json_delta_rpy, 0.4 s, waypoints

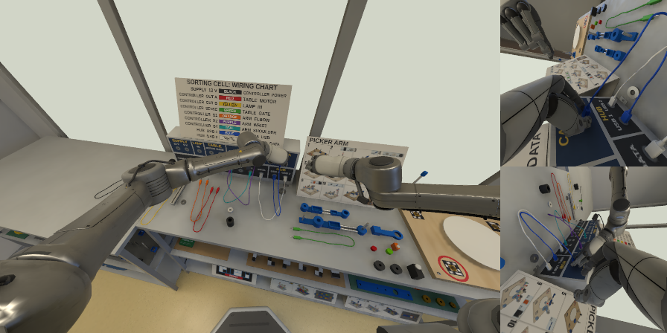R 592 -279 1044, 74 -14 -66, 24 97 6, 20, tips 14 26 134, 16 76 135, 7 47 80, -11 43 71. L 711 -163 964, 58 -24 -77, 35 94 -3, 3, tips 17 -39 132, 17 -68 137, 7 -49 67, -11 -47 60. Base. Camera 137 -5 1500, 72 -2 -70, -3 -100 0

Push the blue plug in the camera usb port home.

{"right": {"position": {"x": 0.0, "y": -0.5, "z": -0.1}, "thumb": {"thumb_x": -0.1, "thumb_y": 0.2, "thumb_z": 0.0}, "index": {"index_x": -0.2, "index_y": -0.2, "index_z": -0.1}, "middle": {"middle_x": -0.1, "middle_y": 0.2, "middle_z": 0.3}, "ring": {"ring_x": 0.0, "ring_y": 0.0, "ring_z": 0.1}}, "left": {"position": {"x": 1.6, "y": -1.0, "z": 0.5}, "rotation": {"roll": -0.1, "pitch": -0.2, "yaw": -0.1}, "grip": 0.25, "thumb": {"thumb_x": -3.2, "thumb_y": 20.2, "thumb_z": 2.0}, "index": {"index_x": -1.0, "index_y": -8.9, "index_z": -2.0}, "middle": {"middle_x": 0.0, "middle_y": 1.2, "middle_z": 6.8}, "ring": {"ring_x": 0.0, "ring_y": 1.7, "ring_z": 6.9}}, "base": {"forward": -0.2, "left": 0.0, "turn_left": 0.0}}
